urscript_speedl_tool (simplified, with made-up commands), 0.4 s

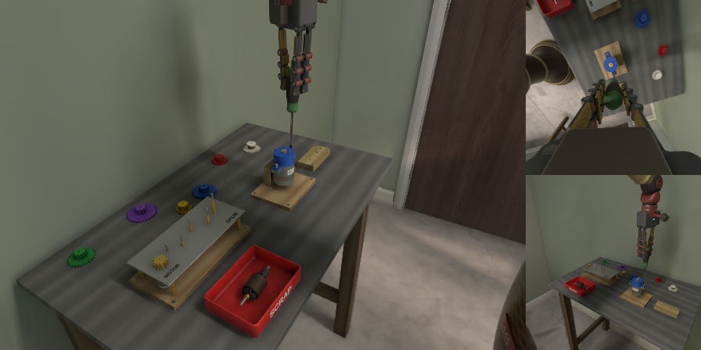R 55 282 796, 0 100 -1, -65 1 76, 32. Camera 550, -2 55 84, 100 3 0

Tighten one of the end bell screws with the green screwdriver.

speedl(in_tool([0.000, -0.002, 0.017, 0.00, 0.00, -0.57]), a=5)
rq_move(254)
